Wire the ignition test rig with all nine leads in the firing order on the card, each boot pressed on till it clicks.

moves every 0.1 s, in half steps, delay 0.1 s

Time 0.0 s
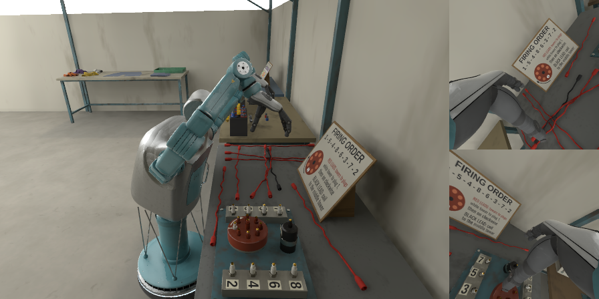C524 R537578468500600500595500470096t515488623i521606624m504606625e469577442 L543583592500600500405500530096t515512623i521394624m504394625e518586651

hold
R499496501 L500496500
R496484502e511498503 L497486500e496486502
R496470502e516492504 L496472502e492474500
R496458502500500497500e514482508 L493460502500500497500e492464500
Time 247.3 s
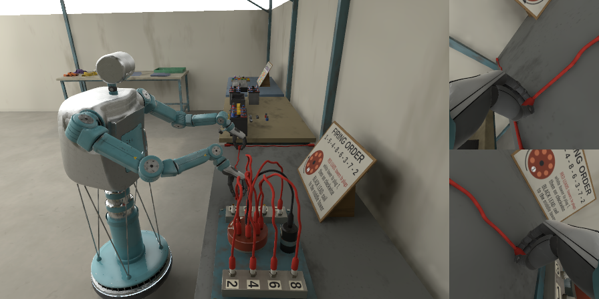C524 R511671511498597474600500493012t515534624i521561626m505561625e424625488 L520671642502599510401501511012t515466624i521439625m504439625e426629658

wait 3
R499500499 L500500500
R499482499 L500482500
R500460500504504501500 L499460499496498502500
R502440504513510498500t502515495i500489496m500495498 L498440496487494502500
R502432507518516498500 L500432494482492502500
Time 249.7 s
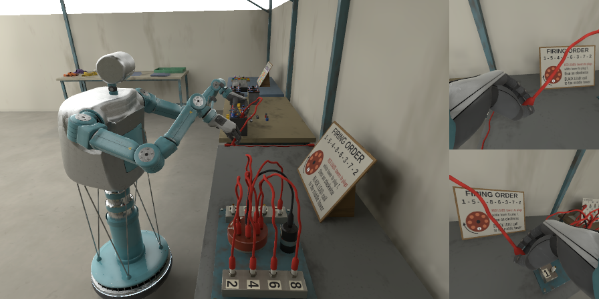C524 R509602516540583539570500429012t516533624i522561626m505561625e429604472 L522602609515573434403500477012t516467624i521439625m505440625e441619648

R496444504519524477500e504492504 L498446438471488492500
R496446507518524478500t502516495i498489496m500494498e506482500 L498448438470488491500
R496450510516524477500t502515495m500495498e506476500 L495450438471488489500
R497452511515526476500e507472501 L495452438471488489500
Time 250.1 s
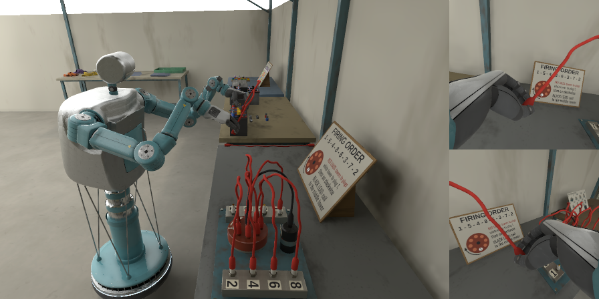C524 R508590518560569541556500417012t516533624i521561626m504560625e431601473 L522590595526557422405500468012t516467624i521439625m505440625e443621639

R499456516513526474500i500489497e507472507 L495458438471488489500
R500460517513524474500e509472511 L494462439473488488500
R501464523512524473500e510478521 L493464441473490488500
R504468525512524473500 L491468442473490488500
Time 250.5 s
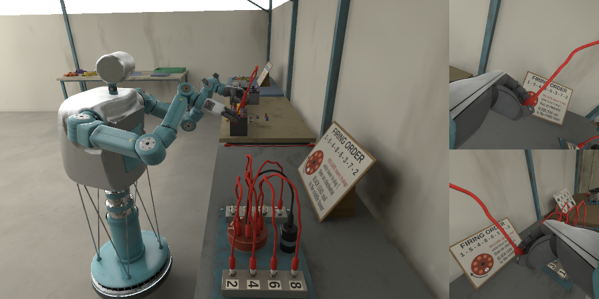C524 R509580521578552534540500408012t516533624i521561626m504560625e432595475 L522581582537538415408500460012t516467624i521439625m505440625e444625629

R505476530509524473500 L491476445476488488500
R505484532508524474500 L492486448476488488500
R504492534506522476500 L490494455477490489500e482526469
R505498532504518479500 L492500465481492491500e484520491
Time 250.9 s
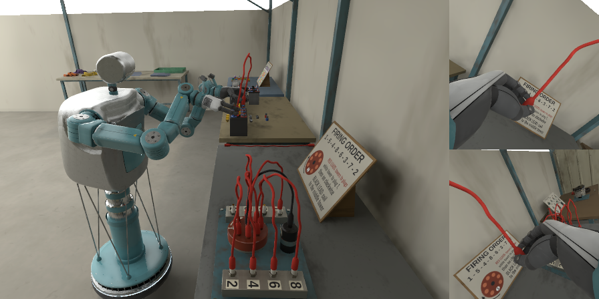C524 R510575526592534522523500403012t516533624i522561626m504560625e435595485 L520575570546518413412500453012t516467624i521439625m505440625e442630619

R503502520501510487500e502512530 L495500482490494493500e492512500
L498502493
hold
hold
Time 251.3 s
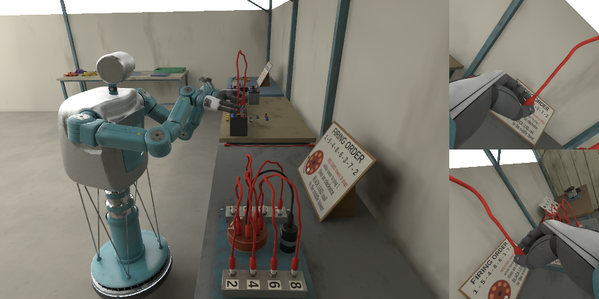C524 R511574530595526517517500402012t516533624i522561626m504560625e435597489 L519575567550511414414500450012t516467624i521439625m505440625e441632619

hold
hold
hold
hold
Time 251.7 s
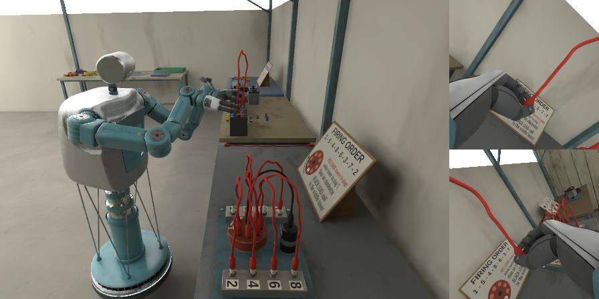C524 R511574530595526517517499402012t516533624i522561626m504560625e435597489 L519575567550511414413500450012t516467624i521439625m505440625e441632619

hold
hold
Rt500515495i499489496 B503500495
B508501483
L501502499t500480493m500510495 B515503469
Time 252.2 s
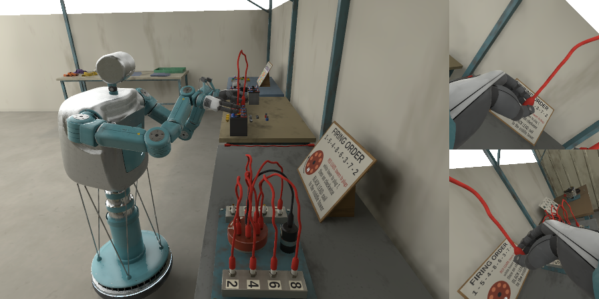C524 R511574526595526515515499401012t516533624i521561626m504560625e435597487 L521575564548511413412500452012t516467624i521439625m505440625e443632617

B522504455
L503502500 B527504444
B531505436
B534505430
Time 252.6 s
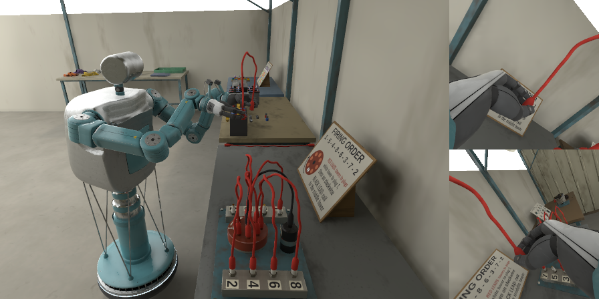C524 R516574500597526499499499400012t516533624i521561626m504560625e434597474 L531575536533511406406500466012t516467624i521439625m504440625e463632601

B535505427
B535505427
B534505430
B531505436
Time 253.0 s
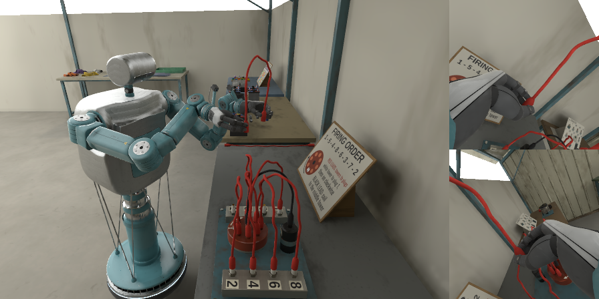C524 R514574465594526478478500403012t516533624i521561626m504560625e429597457 L537575496512511401401500488012t516467624i521439625m504440625e485632575

B527504444
B522503455
B516503467
B509502481
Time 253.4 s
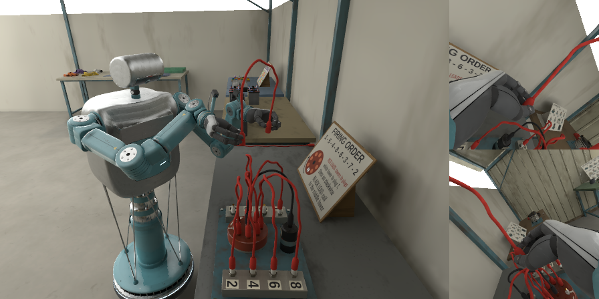C524 R509575442590526465464500407012t516533624i521561626m504560625e423597447 L536575470498511401400500502012t516467624i521439625m504440625e496632555

hold
hold
hold
hold
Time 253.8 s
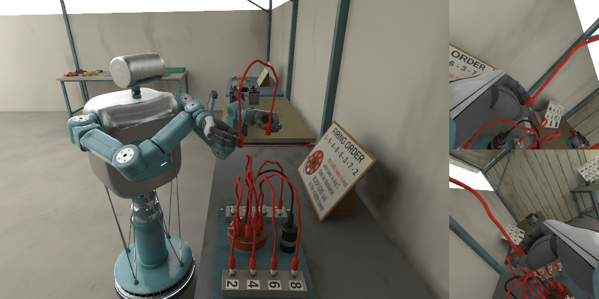C524 R509574441590526464463499407012t516533624i521561626m504560625e423597446 L536575469497511401400500503012t516467624i521439625m504440625e496632554

hold
hold
hold
hold
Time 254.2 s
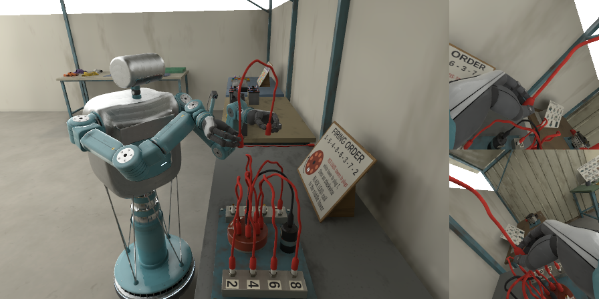C524 R509574441590526464463499407012t516533624i521561626m504560625e423597446 L536575468497511401400500503012t516467624i521439625m504440625e496632554

hold
hold
hold
R499516499500500503500 L500518500500500494500
R497534497 L499542499501500490500
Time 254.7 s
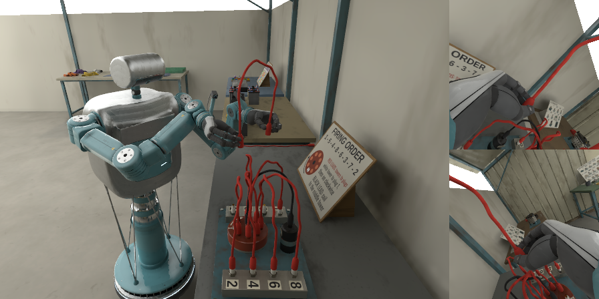C524 R509575441590526464463499407012t516533624i521561626m504560625e423597446 L536575468497511401400500503012t516467624i521439625m504440625e496633555

R496562496499500504500 L500572497500500486500
R494582497499500504500e480544492 L500594497500500483500
R496596499e477550495 L500608497500500489500
R500600500e479552499 L499610499500500494500
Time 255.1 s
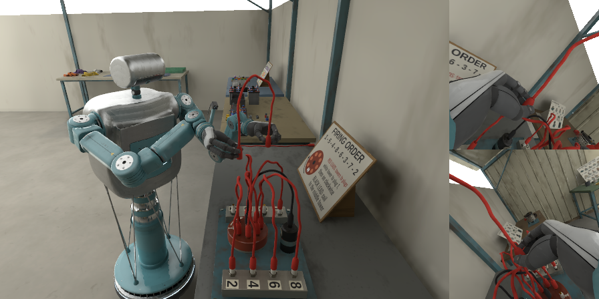C524 R508589440589529464463498407012t516533624i521561626m504560625e419606445 L536592468498511401401511503012t516467624i521439625m504440625e488643563

R501602501501500501500e479552505 L499612499t499480493i499512496m500511495
R500602500e479550508 L500614500
R499600499e479548508 L500612500
R500600500 L500610500
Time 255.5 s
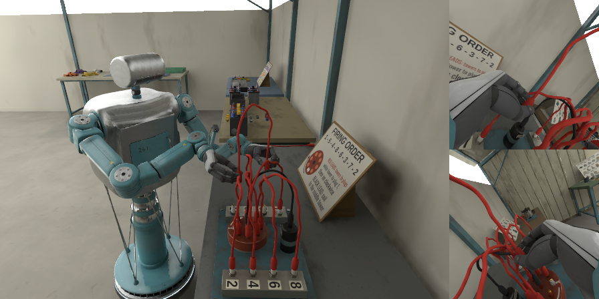C524 R508610440589529464463498407012t516533624i521561626m504560625e415617447 L536615468498511401401512503012t515467624i521439625m503440625e479651571

R500588500e481552520 L500600500
R500572500e482546522 L500584500
R500548500 L499558501
R500528500 L500536500
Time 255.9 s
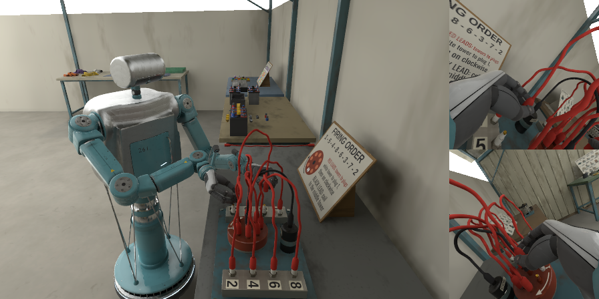C524 R508628440589529464463498407012t516533624i521561626m504560625e411626450 L536635468498511401401512503012t515467624i520439625m503440625e473654574

R500512500 L501516501
hold
R500500500 L500500500
hold
